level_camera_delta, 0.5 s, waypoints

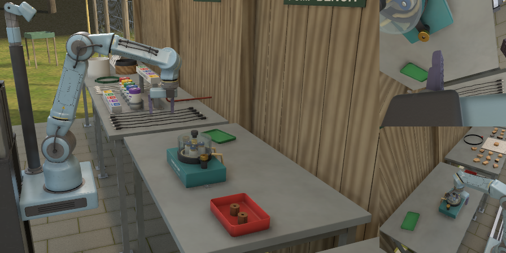R -81 431 1483, 0 100 0, -100 0 -6, 72. Base. Camera 671, 0 32 95, 100 1 0

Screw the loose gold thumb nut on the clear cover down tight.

done
